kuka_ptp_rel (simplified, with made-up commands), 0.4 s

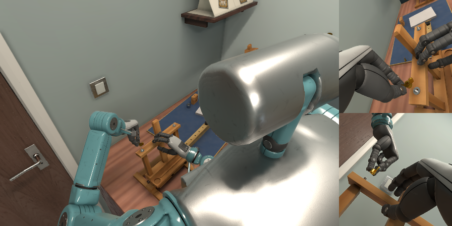R joints 6 13 -46 102 69 20 -58, 450 40 1059, 79 49 -37, 34 16 93, 27, tips 15 26 124, 24 68 125, 7 68 125. L joints 46 29 -33 107 56 -87 10, 473 119 1100, -11 -10 -99, -77 64 2, 0, tips 16 -38 124, 17 -51 125, 6 -45 63. Torso joints 436. Base. Camera -80 253 1696, 68 -36 -64, -50 -86 -6

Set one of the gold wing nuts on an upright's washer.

R: PTP_REL {A1 2.29, A2 -0.81, A3 -1.05, A4 -3.23, A5 -1.07, A6 1.09, A7 2.17}
R: GRIP(27.8)
